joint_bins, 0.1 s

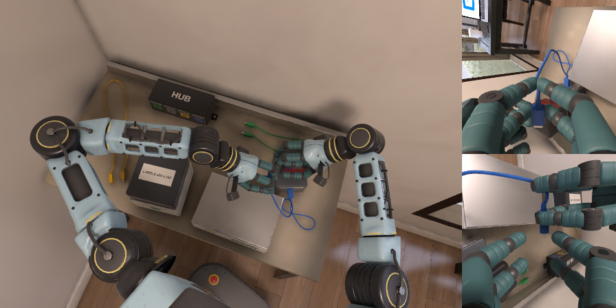R joints 77 -6 -63 41 108 -94 -66, 477 125 251, -48 57 -67, -19 68 71, 28, tips 18 -22 131, 19 22 131, -19 22 131, -19 -22 131. L joints 101 80 -106 135 102 -39 -11, 412 122 249, 29 -68 -68, -40 56 -73, 0, tips 18 3 131, 19 -7 132, -19 -13 131, -19 12 131. Torso joints 731. Base. Camera 156 40 1084, 29 23 -93, 63 -77 0

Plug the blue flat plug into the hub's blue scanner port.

137 120 130 104 128 120 117 64 128 128 128 128 128 128 128 128 128 128 128 128 128 134 129 128 120 118 127 0 128 128 128 128 128 128 128 128 128 128 128 128 128 128 128 128
